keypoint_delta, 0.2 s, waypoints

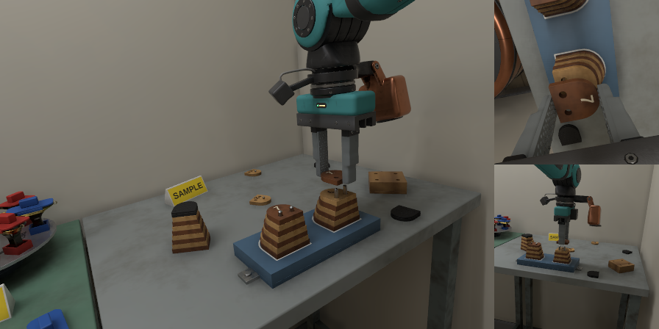R 122 156 448, 0 100 0, -55 0 83, 43. Camera 263, -3 28 96, 99 11 0

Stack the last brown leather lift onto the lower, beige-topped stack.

R499501499494500510507500492
